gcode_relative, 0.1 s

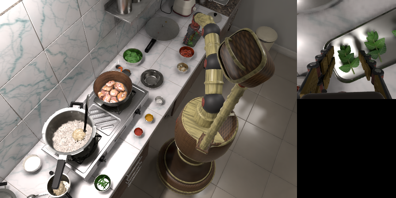R 430 -711 34, 12 -6 -99, -44 -90 0, 53. Base. Camera 63 855 1618, 21 -48 -85, -88 -47 4

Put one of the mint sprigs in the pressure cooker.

G91 G1 X0.0 Y0.0 Z0.0 A0.0 B0.0 C0.0 S33.5
